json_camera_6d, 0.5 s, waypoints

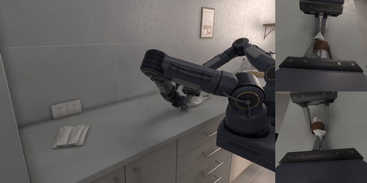R 313 78 1163, -43 86 -26, -73 -16 67, 5. L 291 87 1129, 57 41 72, 72 17 -67, 45. Base. Camera 430, -3 -96 -27
{"right": {"position": [0.313, 0.078, 1.163], "rotation": [-0.532, -0.481, -0.697, -0.728, -0.162, 0.667], "gripper": 0.005}, "left": {"position": [0.291, 0.087, 1.129], "rotation": [0.391, -0.899, 0.198, 0.723, 0.167, -0.670], "gripper": 0.045}, "base": [0.000, 0.000, 0.000]}

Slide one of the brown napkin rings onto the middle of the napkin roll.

{"right": {"position": [0.313, 0.078, 1.163], "rotation": [-0.531, -0.483, -0.696, -0.727, -0.161, 0.667], "gripper": 0.000}, "left": {"position": [0.287, 0.075, 1.132], "rotation": [0.391, -0.899, 0.198, 0.723, 0.166, -0.671], "gripper": 0.035}, "base": [0.000, 0.000, 0.000]}
